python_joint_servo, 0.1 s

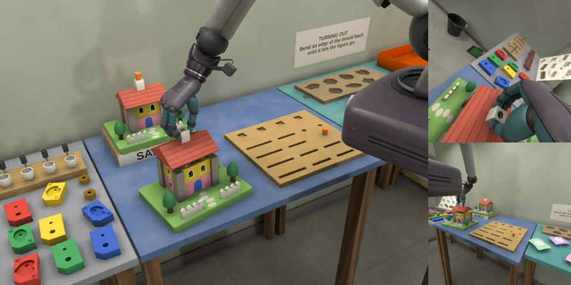R joints -10 55 5 90 -122 -37 60, 531 234 170, 0 0 -100, 10 99 0, 19, tips 15 30 124, 23 64 125, 5 64 125, -10 43 56, -22 41 51. Torso joints 861. Base. Camera -181 748 671, 64 -56 -52, -67 -74 -4
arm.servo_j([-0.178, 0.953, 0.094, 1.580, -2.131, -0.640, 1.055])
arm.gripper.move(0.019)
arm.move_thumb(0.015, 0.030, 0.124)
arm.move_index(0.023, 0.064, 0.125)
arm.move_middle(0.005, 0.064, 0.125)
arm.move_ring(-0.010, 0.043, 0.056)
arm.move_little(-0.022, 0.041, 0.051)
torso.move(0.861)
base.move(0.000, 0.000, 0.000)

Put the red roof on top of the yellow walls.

arm.servo_j([-0.175, 0.959, 0.097, 1.578, -2.127, -0.637, 1.047])
arm.gripper.move(0.004)
arm.move_thumb(0.018, 0.060, 0.112)
arm.move_index(0.021, 0.048, 0.119)
arm.move_middle(0.005, 0.049, 0.118)
arm.move_ring(-0.011, 0.043, 0.056)
